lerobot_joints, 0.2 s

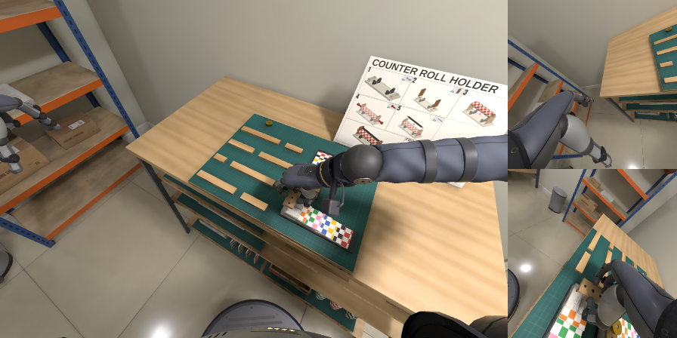R joints 97 57 -118 130 61 -37 29, 410 -124 72, 0 0 -100, 57 82 0, 14, tips 17 27 107, 18 66 108, 7 45 62, -10 43 56, -22 42 50. L joints 23 74 10 119 74 -93 25, 449 414 270, 0 0 -100, -100 0 0, 96, tips 15 12 123, 23 -106 124, 6 -106 125, -10 -40 67, -21 -39 60. Torso joints 715. Base. Head -3 51. Camera 126 -4 561, 63 -4 -78, -6 -100 0
{"right_j1.pos": 97.3, "right_j2.pos": 57.5, "right_j3.pos": -117.7, "right_j4.pos": 130.2, "right_j5.pos": 60.8, "right_j6.pos": -36.8, "right_j7.pos": 29.3, "right_grip.pos": 14, "right_thumb_x.pos": 17.5, "right_thumb_y.pos": 26.9, "right_thumb_z.pos": 106.6, "right_index_x.pos": 18.0, "right_index_y.pos": 65.6, "right_index_z.pos": 108.0, "right_middle_x.pos": 6.5, "right_middle_y.pos": 45.4, "right_middle_z.pos": 62.3, "right_ring_x.pos": -10.0, "right_ring_y.pos": 42.7, "right_ring_z.pos": 55.9, "right_little_x.pos": -21.9, "right_little_y.pos": 41.8, "right_little_z.pos": 50.5, "left_j1.pos": 22.5, "left_j2.pos": 74.3, "left_j3.pos": 9.9, "left_j4.pos": 119.2, "left_j5.pos": 74.2, "left_j6.pos": -93.1, "left_j7.pos": 25.4, "left_grip.pos": 100, "left_thumb_x.pos": 15.1, "left_thumb_y.pos": 12.3, "left_thumb_z.pos": 123.0, "left_index_x.pos": 23.2, "left_index_y.pos": -105.6, "left_index_z.pos": 124.3, "left_middle_x.pos": 5.9, "left_middle_y.pos": -106.2, "left_middle_z.pos": 125.3, "left_ring_x.pos": -9.9, "left_ring_y.pos": -40.0, "left_ring_z.pos": 66.5, "left_little_x.pos": -21.0, "left_little_y.pos": -39.1, "left_little_z.pos": 60.0, "t1.pos": 715.4, "forward.pos": 0.0, "left.pos": 0.0, "turn_left.pos": 0.0, "pan.pos": -3.4, "tilt.pos": 51.1}

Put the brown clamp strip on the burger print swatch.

{"right_j1.pos": 97.7, "right_j2.pos": 57.2, "right_j3.pos": -118.3, "right_j4.pos": 130.0, "right_j5.pos": 61.1, "right_j6.pos": -36.3, "right_j7.pos": 28.8, "right_grip.pos": 0, "right_thumb_x.pos": 17.8, "right_thumb_y.pos": 29.5, "right_thumb_z.pos": 104.6, "right_index_x.pos": 18.7, "right_index_y.pos": 60.4, "right_index_z.pos": 106.2, "right_middle_x.pos": 6.6, "right_middle_y.pos": 45.5, "right_middle_z.pos": 62.2, "right_ring_x.pos": -10.1, "right_ring_y.pos": 43.0, "right_ring_z.pos": 55.8, "right_little_x.pos": -21.6, "right_little_y.pos": 41.9, "right_little_z.pos": 50.4, "left_j1.pos": 23.1, "left_j2.pos": 74.6, "left_j3.pos": 9.5, "left_j4.pos": 119.0, "left_j5.pos": 74.5, "left_j6.pos": -93.2, "left_j7.pos": 25.4, "left_grip.pos": 100, "left_thumb_x.pos": 15.0, "left_thumb_y.pos": 12.0, "left_thumb_z.pos": 123.1, "left_index_x.pos": 22.6, "left_index_y.pos": -105.6, "left_index_z.pos": 124.2, "left_middle_x.pos": 5.5, "left_middle_y.pos": -106.2, "left_middle_z.pos": 125.3, "left_ring_x.pos": -9.9, "left_ring_y.pos": -40.2, "left_ring_z.pos": 66.3, "left_little_x.pos": -21.4, "left_little_y.pos": -39.2, "left_little_z.pos": 60.2, "t1.pos": 713.5, "forward.pos": 0.0, "left.pos": 0.0, "turn_left.pos": 0.0, "pan.pos": -3.3, "tilt.pos": 51.1}
